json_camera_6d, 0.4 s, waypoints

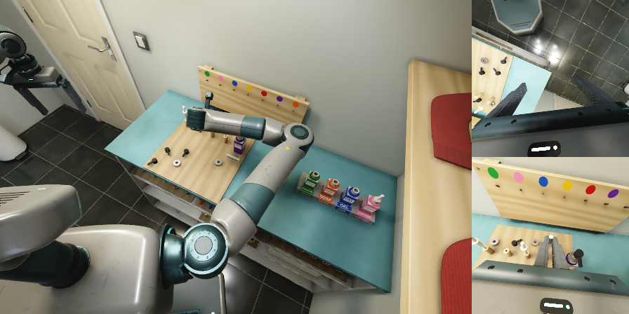R -50 -181 963, 32 -19 93, 89 39 -23, 9. L -659 -179 803, -4 57 82, -99 7 -9, 128. Base. Camera 894, 4 -56 -82
{"right": {"position": [-0.050, -0.181, 0.963], "rotation": [0.317, -0.901, -0.297, 0.893, 0.389, -0.226], "gripper": 0.009}, "left": {"position": [-0.659, -0.179, 0.803], "rotation": [0.108, 0.822, -0.560, -0.993, 0.067, -0.093], "gripper": 0.128}, "base": [0.000, 0.000, 0.000]}

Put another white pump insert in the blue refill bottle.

{"right": {"position": [-0.015, -0.228, 0.861], "rotation": [0.317, -0.901, -0.296, 0.893, 0.389, -0.227], "gripper": 0.007}, "left": {"position": [-0.659, -0.179, 0.804], "rotation": [0.108, 0.822, -0.559, -0.993, 0.067, -0.093], "gripper": 0.128}, "base": [0.000, 0.000, 0.000]}
